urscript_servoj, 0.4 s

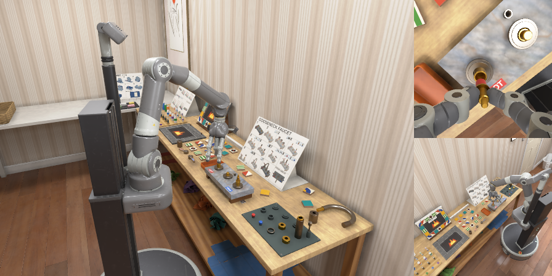R joints -60 15 -28 113 -13 67 129, 433 253 158, -3 -6 -100, -47 -88 7, 5, tips 0 -15 174, 30 96 176, 0 13 177, -30 95 176. Torso joints 622. Base. Camera 159 -1099 822, 14 91 -39, 99 -16 -1
servoj([-1.0422, 0.2562, -0.4818, 1.9740, -0.2233, 1.1728, 2.2588])
rq_move(246)
set_thumb([0.000, -0.015, 0.174])
set_index([0.030, 0.096, 0.176])
set_middle([0.000, 0.013, 0.177])
set_ring([-0.030, 0.095, 0.176])
set_torso([0.622])
set_base([0.000, 0.000, 0.0000])

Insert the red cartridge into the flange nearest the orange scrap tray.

servoj([-1.0335, 0.2840, -0.4782, 1.9574, -0.2182, 1.1879, 2.2440])
rq_move(255)
set_thumb([0.000, 0.017, 0.155])
set_middle([0.000, -0.035, 0.143])
set_base([0.000, 0.000, 0.0003])
